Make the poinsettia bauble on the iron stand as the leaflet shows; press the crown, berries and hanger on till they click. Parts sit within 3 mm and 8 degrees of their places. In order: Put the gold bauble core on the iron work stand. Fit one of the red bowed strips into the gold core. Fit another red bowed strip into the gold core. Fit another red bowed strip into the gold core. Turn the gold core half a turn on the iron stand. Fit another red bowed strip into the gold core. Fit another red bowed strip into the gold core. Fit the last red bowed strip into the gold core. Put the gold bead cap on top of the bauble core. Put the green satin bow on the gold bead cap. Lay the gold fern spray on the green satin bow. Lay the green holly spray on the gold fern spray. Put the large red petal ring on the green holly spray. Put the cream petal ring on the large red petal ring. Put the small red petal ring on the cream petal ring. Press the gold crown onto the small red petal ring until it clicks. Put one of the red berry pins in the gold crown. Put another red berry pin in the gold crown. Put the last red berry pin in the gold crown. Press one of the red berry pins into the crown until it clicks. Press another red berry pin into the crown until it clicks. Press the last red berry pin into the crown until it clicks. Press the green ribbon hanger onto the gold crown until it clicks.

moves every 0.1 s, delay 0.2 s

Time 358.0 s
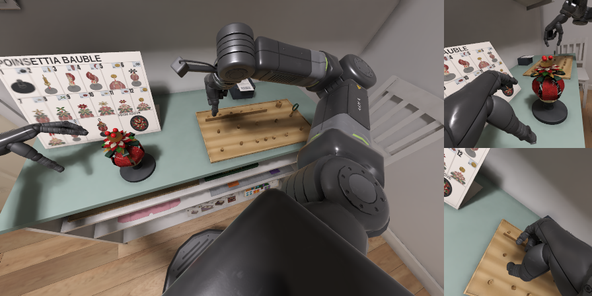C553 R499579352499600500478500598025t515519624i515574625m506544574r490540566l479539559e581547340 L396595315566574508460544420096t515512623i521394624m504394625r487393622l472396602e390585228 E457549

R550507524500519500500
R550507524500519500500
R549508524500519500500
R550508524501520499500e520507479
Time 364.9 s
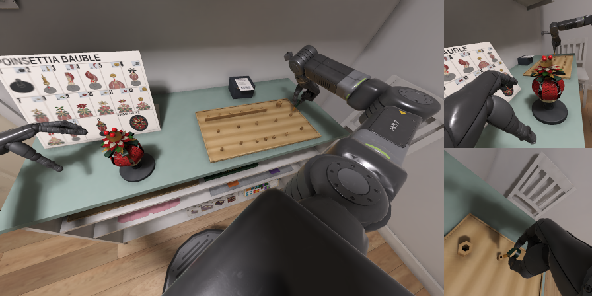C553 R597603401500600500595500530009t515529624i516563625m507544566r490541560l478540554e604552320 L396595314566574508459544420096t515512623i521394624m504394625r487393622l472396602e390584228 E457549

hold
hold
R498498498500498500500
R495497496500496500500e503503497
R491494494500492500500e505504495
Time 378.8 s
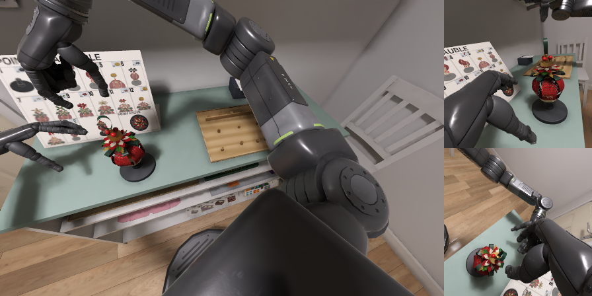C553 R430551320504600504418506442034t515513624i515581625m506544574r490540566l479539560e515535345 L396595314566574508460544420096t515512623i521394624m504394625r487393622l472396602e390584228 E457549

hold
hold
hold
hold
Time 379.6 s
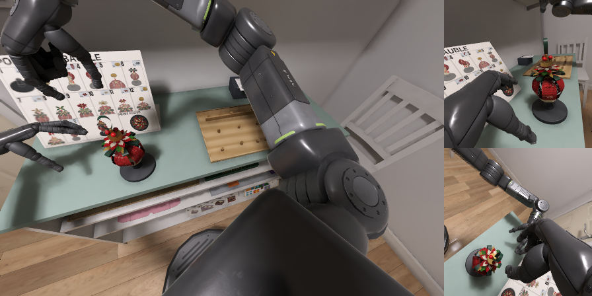C553 R430547320504600504419506442034t515513624i515581625m506544574r490540566l479539560e514532344 L396595314566574508460544420096t515512623i521394624m504394625r487393622l472396602e390584228 E457549

hold
hold
hold
hold
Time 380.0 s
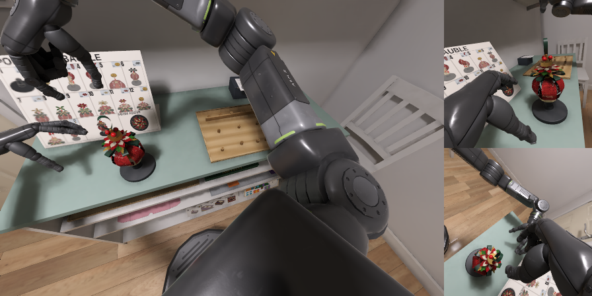C553 R430548320504600504419506442034t515513624i515581625m506544574r490540566l479539560e514532344 L396595314566574508460544420096t515512623i521394624m504394625r487393622l472396602e390584228 E457549

done
